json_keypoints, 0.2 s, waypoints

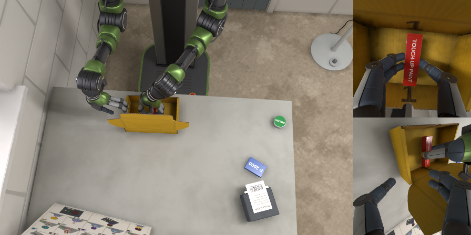R 537 -183 120, 13 57 -81, -2 82 57, 69, tips 0 -44 144, 12 42 145, -12 42 145. L 519 -48 42, 24 1 -97, 3 -100 0, 25, tips 0 21 146, 12 -21 146, -12 -21 146. Base. Camera 969 108 1435, -30 -3 -95, -8 100 -1
{"right": {"points": [520.8, -251.2, 217.5, 537.5, -219.3, 94.8, 535.6, -146.4, 145.6], "thumb": [0.0, -43.7, 143.7], "index": [11.5, 42.2, 144.6], "middle": [-11.5, 42.3, 144.7]}, "left": {"points": [490.2, -49.5, 158.2, 519.6, -70.8, 41.6, 518.1, -25.7, 41.7], "thumb": [0.0, 21.0, 145.6], "index": [11.5, -21.0, 146.4], "middle": [-11.5, -21.4, 146.3]}, "base": [0.0, 0.0, 0.000]}

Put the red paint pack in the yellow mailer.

{"right": {"points": [521.1, -251.3, 217.5, 537.8, -219.3, 94.8, 535.9, -146.6, 145.4], "thumb": [0.0, -44.0, 143.2], "index": [11.5, 41.9, 144.5], "middle": [-11.5, 41.9, 144.7]}, "left": {"points": [489.5, -49.1, 143.6, 519.0, -63.2, 27.1, 518.1, -32.7, 27.2], "thumb": [0.0, 13.1, 143.4], "index": [11.5, -13.8, 144.1], "middle": [-11.5, -14.7, 144.4]}}
